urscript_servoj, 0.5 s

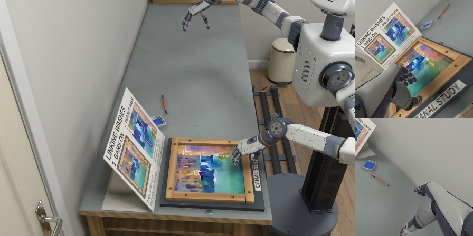R joints 94 79 -66 105 -98 83 -155, 518 -422 1140, 0 0 -100, 100 0 0, 96, tips 15 -12 123, 21 106 124, 4 106 125, -13 107 122, -28 104 102. L joints 49 85 -65 135 51 -51 42, 425 286 903, 1 1 -100, -95 31 -1, 40, tips 15 -19 124, 21 -74 125, 4 -75 125, -13 -75 122, -28 -77 110. Torso joints 676. Base. Camera 787 1311 1934, -8 -79 -61, -99 10 -1
servoj([1.6343, 1.3735, -1.1503, 1.8312, -1.7149, 1.4528, -2.6988]) # right
rq_move(0) # right
set_thumb([0.015, -0.012, 0.123]) # right
set_index([0.021, 0.106, 0.124]) # right
set_middle([0.004, 0.106, 0.125]) # right
set_ring([-0.013, 0.107, 0.122]) # right
set_little([-0.028, 0.104, 0.102]) # right
servoj([0.8473, 1.4804, -1.1269, 2.3522, 0.8981, -0.8956, 0.7356]) # left
rq_move(148) # left
set_thumb([0.015, -0.019, 0.124]) # left
set_index([0.021, -0.074, 0.125]) # left
set_middle([0.004, -0.075, 0.125]) # left
set_ring([-0.013, -0.075, 0.122]) # left
set_little([-0.028, -0.077, 0.110]) # left
set_torso([0.676])
set_base([0.000, 0.000, 0.0000])

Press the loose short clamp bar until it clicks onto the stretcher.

servoj([0.9052, 1.4420, -1.0914, 2.0621, 1.4819, -0.8034, -0.1243]) # left
set_ring([-0.013, -0.076, 0.122]) # left
